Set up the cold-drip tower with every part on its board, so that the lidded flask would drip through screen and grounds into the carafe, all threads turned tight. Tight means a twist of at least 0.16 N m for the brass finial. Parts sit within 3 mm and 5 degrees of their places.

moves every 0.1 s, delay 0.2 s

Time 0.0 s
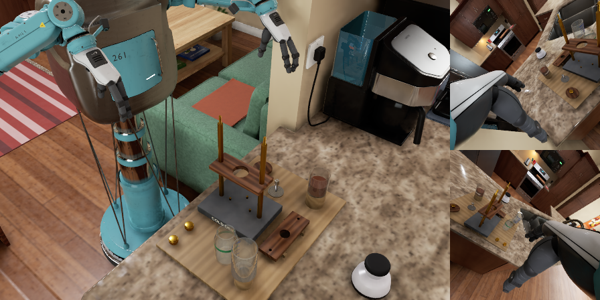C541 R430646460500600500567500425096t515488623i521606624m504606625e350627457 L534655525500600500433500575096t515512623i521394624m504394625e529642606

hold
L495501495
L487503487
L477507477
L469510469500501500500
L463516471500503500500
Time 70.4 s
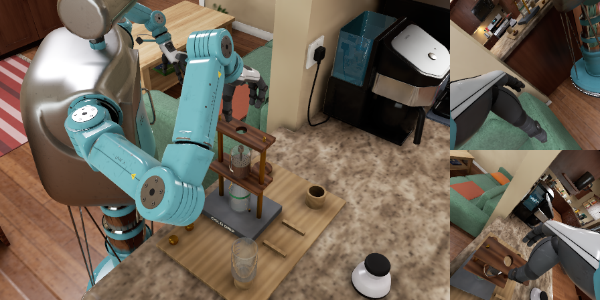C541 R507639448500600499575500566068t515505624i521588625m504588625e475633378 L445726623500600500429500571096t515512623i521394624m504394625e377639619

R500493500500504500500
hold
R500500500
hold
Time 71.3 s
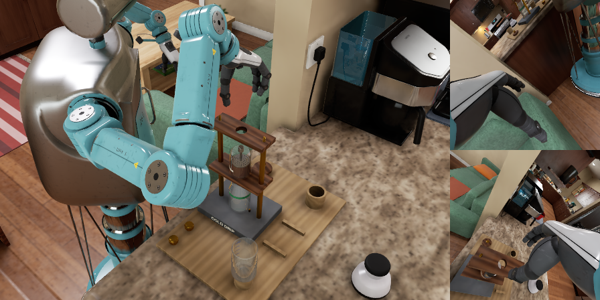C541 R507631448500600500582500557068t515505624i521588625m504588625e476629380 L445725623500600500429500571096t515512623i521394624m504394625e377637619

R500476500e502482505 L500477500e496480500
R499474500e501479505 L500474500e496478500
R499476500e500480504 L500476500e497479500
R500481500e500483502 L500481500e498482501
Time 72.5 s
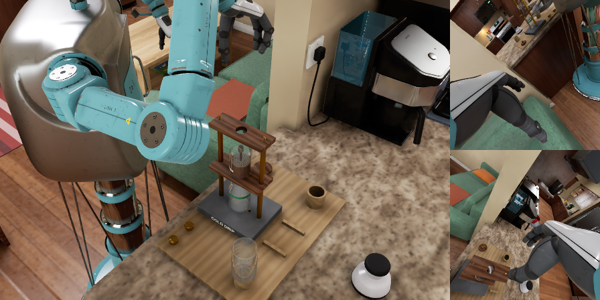C541 R507603448500600500582500557068t515505624i521588625m504588625e476605383 L445697623500600500429500571096t515512623i521394624m504394625e374612619

R501478500e500479502 L500478500e500478501
R500478500e500479502 L500478501e500477501
R500478500e500479502 L500478500e500478501
R500478500e500479502 L500478500e500478501
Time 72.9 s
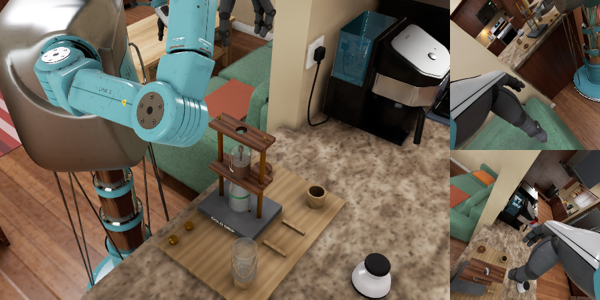C541 R507594448500600500582500557068t515505624i521588625m504588625e476597384 L445688623500600500429500571096t515512623i521394624m504394625e374603620

R500478500e501479502 L500478500e500477500
R500478500e501480502 L500478500e500477500
R500481500e501482502 L500480500e500479501
R500486500e500485500 L500485500e502481502
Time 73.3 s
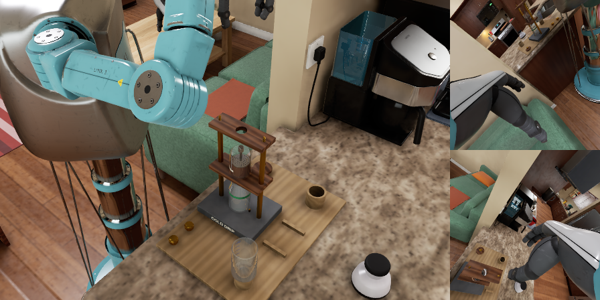C541 R507585448500600500582500557068t515505624i521588625m504588625e476588385 L445678623500600500429500571096t515512623i521394624m504394625e374593620

R501491500 L500491500e501488501
Le500494500
hold
hold
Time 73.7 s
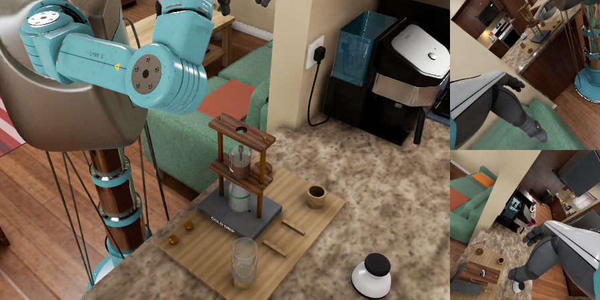C541 R507581448500600500582500557068t515505624i521588625m504588625e476584385 L445674623500600500429500570096t515512623i521394624m504394625e375588620

hold
hold
B500501498
B501506491
B502515478
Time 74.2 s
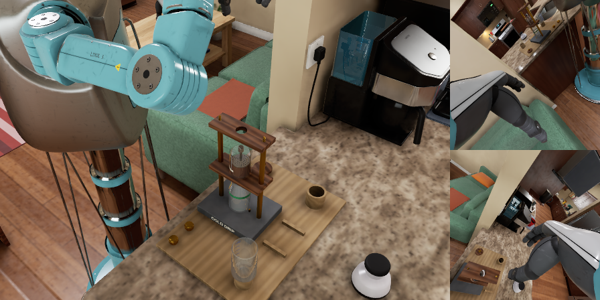C541 R507581448500600500582500557068t515505624i521588625m504588625e476584385 L445674623500600500429500571096t515512623i521394624m504394625e375588620

L501501502 B503524464
B504533451
B505540441
R500500502 B507545433
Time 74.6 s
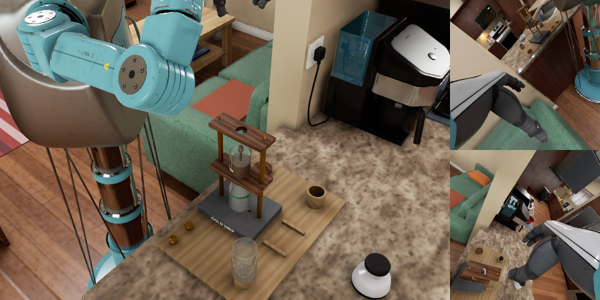C541 R503581447500600500586500550068t515505624i521588625m504588625e465584388 L456674627500600500435500576096t515512623i521394624m504394625e389588633

B508547429
B508547428
B507546430
B506543435
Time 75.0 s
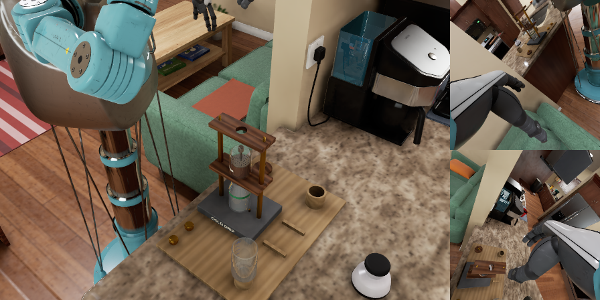C541 R494581449500600500595500532068t515505624i521588625m504588625e444584398 L485674634500600500452500588096t515512623i521394624m504394625e422588654

B505537443
B504530454
B503522467
B502513481
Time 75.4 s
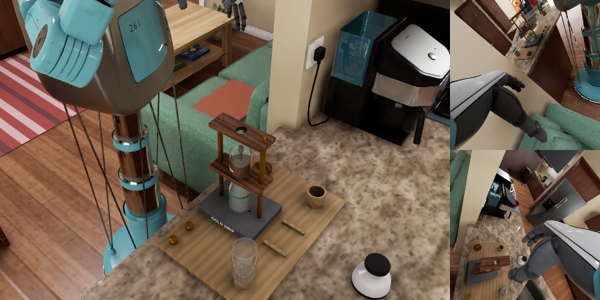C541 R487580452500600500599500513068t515505624i521588625m504588625e429584410 L512674635500600500470500595096t515512623i521394624m504394625e452588666

hold
hold
hold
hold
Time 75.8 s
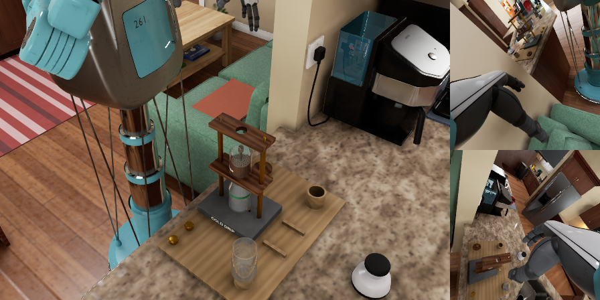C541 R485581453500600500600500508068t515505624i521588625m504588625e426584413 L520674634500600500475500597096t515512623i521394624m504394625e458588667

hold
R500510498t500502500i500498500m500498500e489502496
R499522494t500508500i500493500m500493500e479507492
R497536488t500512500i500488500m500488500
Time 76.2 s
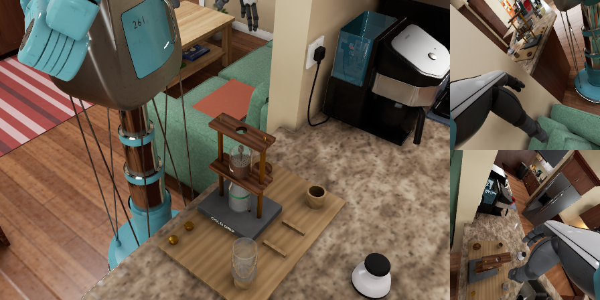C541 R485581452500600500600500508068t515505624i521588625m504588625e425584412 L519674634500600500474500597096t515512623i521394624m504394625e458588667

R497546486t500501500i500499500m500499500
R497552485t500507500i500496500m500498500
R497554485t500501500i500498500m500498500
R496555485t500504500i500495500m500495500
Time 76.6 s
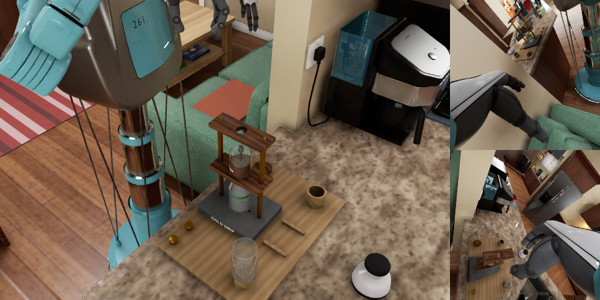C541 R484597447500600500600500508053t515513624i521581626m504581625e412593408 L519674634500600500474500597096t515512623i521394624m504394625e458588667

R495555485500501500500t500503500i500496500m500495500
R494555486t500508499i500495499m500498499
R493555487t501518497i500489498m500495499
R492555488t500501500i500499500m500499500
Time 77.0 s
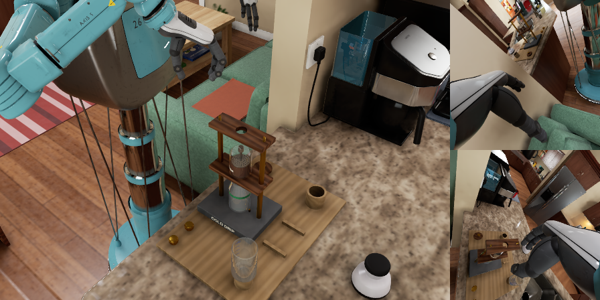C541 R482621441500600500600500507045t515517624i521576626m504577625e397601408 L519674634500600500474500597096t515512623i521394624m504394625e458588667

R491554488500501500500t500496501
R490554489
R489555489500501500500i500503500
R488555490t500498500i500501500
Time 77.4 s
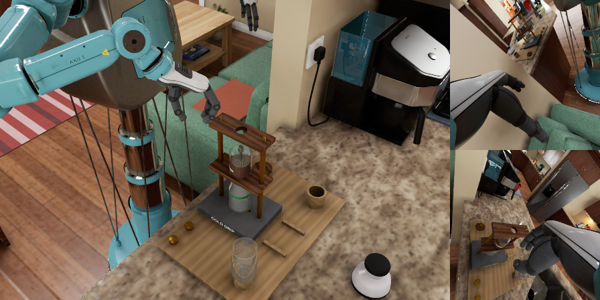C541 R479644436500600500600500507038t515521624i521574625m504575625e386603409 L519674634500600500474500597096t515512623i521394624m504394625e458588667

R487554490500502499500
R487554490
R488554490500501500500
R488555491500501500500
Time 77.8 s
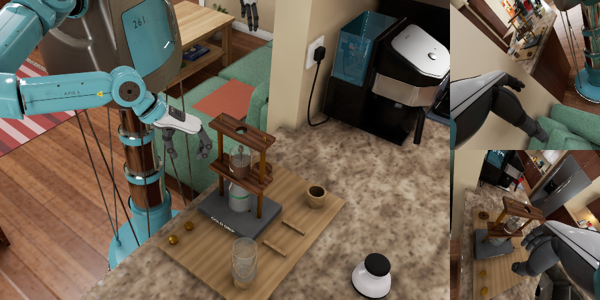C541 R473667431500600500600500505042t515518624i521575625m504576625e381605411 L519674634500600500474500597096t515512623i521394624m504394625e458588667

R488555491
R487555490499502500500
R488554490
R488551491500501500500
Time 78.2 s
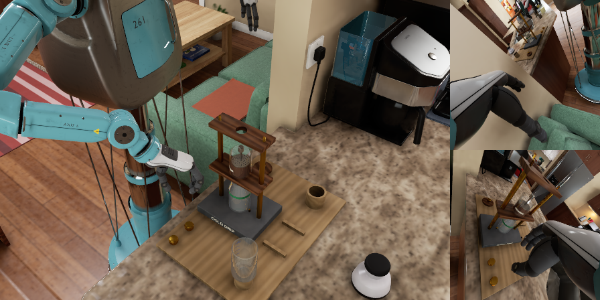C541 R468691427500600500600500504042t515518624i521575625m504576625e381612412 L519674634500600500474500597096t515512623i521394624m504394625e458588667

R489547492500501500500
R492536494
R495523496
R497511497
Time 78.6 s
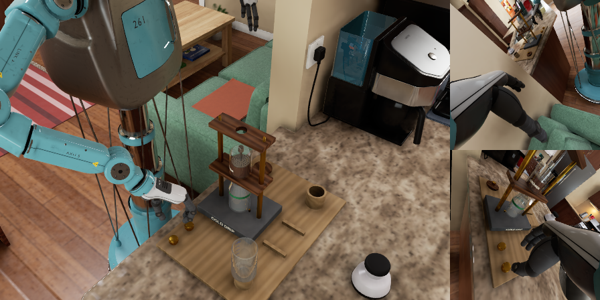C541 R463712424500600500600500502042t515518624i521575625m504576625e382621415 L519674634500600500474500597096t515512623i521394624m504394625e458588667

hold
hold
hold
hold
